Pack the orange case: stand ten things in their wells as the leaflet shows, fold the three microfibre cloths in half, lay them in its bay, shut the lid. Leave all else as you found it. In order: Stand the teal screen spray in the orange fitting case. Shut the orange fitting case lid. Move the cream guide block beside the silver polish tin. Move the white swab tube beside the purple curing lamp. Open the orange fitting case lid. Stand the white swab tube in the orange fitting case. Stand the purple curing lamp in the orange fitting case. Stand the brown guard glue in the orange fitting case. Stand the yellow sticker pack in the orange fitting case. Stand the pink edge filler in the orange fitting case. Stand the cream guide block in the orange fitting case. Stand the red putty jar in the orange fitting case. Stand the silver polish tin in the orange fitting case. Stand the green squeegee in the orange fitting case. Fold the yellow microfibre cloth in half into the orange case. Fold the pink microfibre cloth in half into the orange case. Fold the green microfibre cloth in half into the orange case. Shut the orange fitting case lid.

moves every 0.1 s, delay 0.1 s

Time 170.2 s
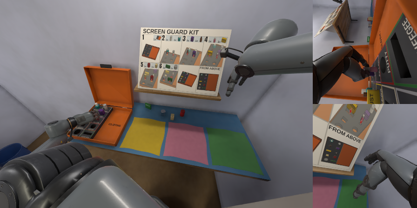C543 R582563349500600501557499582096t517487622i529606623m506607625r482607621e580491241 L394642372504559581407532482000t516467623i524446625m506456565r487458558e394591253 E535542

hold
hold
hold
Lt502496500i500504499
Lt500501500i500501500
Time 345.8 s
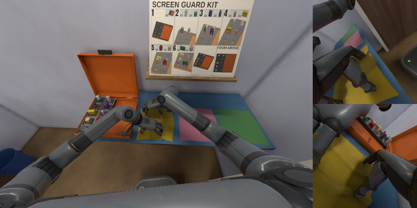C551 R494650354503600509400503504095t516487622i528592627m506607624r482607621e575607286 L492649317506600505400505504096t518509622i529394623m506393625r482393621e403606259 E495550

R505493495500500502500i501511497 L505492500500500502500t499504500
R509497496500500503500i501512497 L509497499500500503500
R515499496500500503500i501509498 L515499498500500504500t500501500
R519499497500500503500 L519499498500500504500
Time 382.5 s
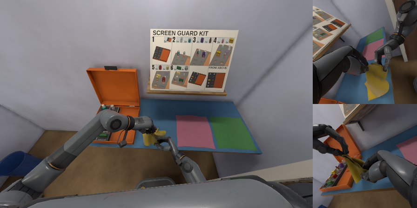C551 R500656304408534518520500598000t517539624i524557625m506553625r487553621e567608192 L491634310518598503411517458000t518452623i525436623m506452625r487449621e397606243 E495550

Rt500507499i499494500m500494499r500495500
Rt500504499i499493500
Ri499492498m500496498
Rt500510497i500495498m500495498
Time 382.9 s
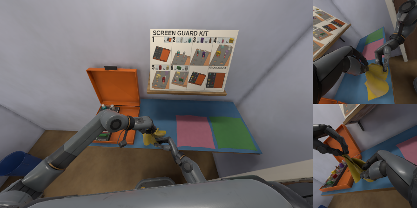C551 R500656304408534518520500598000t517538625i524554626m506551626r487548621e567608192 L491634310518598503411517458000t518452623i525436623m506452625r487449621e397606243 E495550

Rt501516496i500494498m500495498
Ri500495498m500495498
Rt501517495m500494497
Rt501517495i499493498
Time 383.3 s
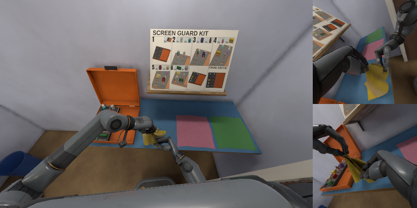C551 R500656304408534518520500598000t517538626i524552625m506551626r487547621e567608192 L491634310518598503411517458000t518452623i525436623m506452625r487449621e397606243 E495550

hold
hold
hold
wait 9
R501498502501499498500 L499498502
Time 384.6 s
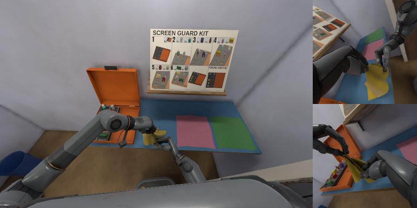C551 R500656304408534518520500598000t517539625i524553626m506551626r487547621e567608192 L491634310518598503411517458000t518452623i525436623m506452625r487449621e397606243 E495550

R502495504501497496500e498502502 L497497503500499501500
R503491507501495494500e500503504 L496495505501499502500
R504488509501494492500e503505507 L495493507501499502500
R504484512501492490500e505507510 L493492508501499503500
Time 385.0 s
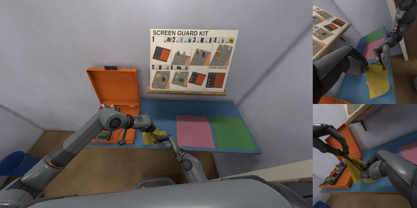C551 R502653306410542513513497599000t517539625i524553626m506551626r487547621e567609194 L489632312515599504411516458000t518452623i525436623m506452625r487449621e396605244 E495550

R503481514502491489500e507509514 L492492509502499503500
R502480515502491488500e510510519 L491491510502498504500
R501480514502491487500 L491491509502498504500
R499480514502490487500 L491491509502499504500
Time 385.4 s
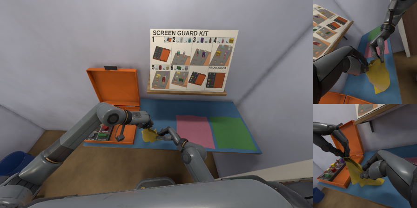C551 R503645312418558502498493600000t517539625i524553626m506551626r487547621e570614202 L485628317510599507411512456000t519452623i525436623m506452625r487449621e395603247 E495550

R496480513502490488500 L491491509502499503500
R495481513503492489500 L490491509501498503500
R494482512503493490500 L489491509501498502500
R492483511503495492500 L489491509
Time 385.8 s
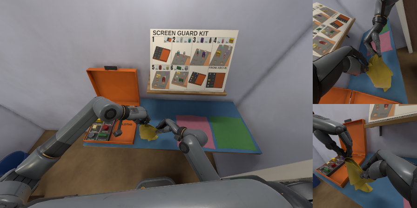C551 R501638317428569496485491598000t517539625i524553626m506551626r487547621e571618210 L481625320506599509412509454000t519452622i525436623m506452625r487449621e394601249 E495550

R491483510503496494500 L489491508
R491483510503497495500 L488491509500499499500
R491483511503497494500 L488491509
R491483510503497494500 L487491508501499499500
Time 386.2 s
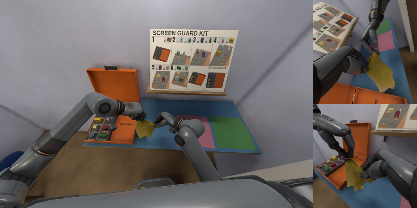C551 R498631322436577495478488597000t517539625i524554626m506551626r487547621e570622220 L476621324506599510412510453000t519452622i525436623m506452625r487449621e392599250 E495550

R490484510503496495500 L487491508501498499500
R489484510503496495500 L487491508
R489484510503497494500 L487491509500499500500
R488484510504497494500e499503529 L486491509500499499500
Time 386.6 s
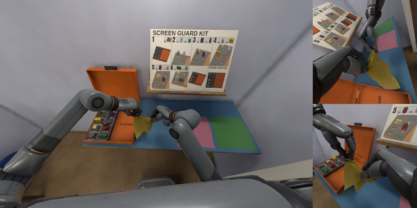C551 R493623327444583496471485595000t517539625i524554626m506551626r487547621e568625235 L470617328507599511413512452000t519451622i525436623m506452625r487449621e390597250 E495550

R488484509504497495500e502501531 L486492508500499499500
R488484509503497495500e504499533 L486492507500499499500
R487483509503497494500e500497533 L486491507
R486484509503497494500e494497531 L485491508500499500500
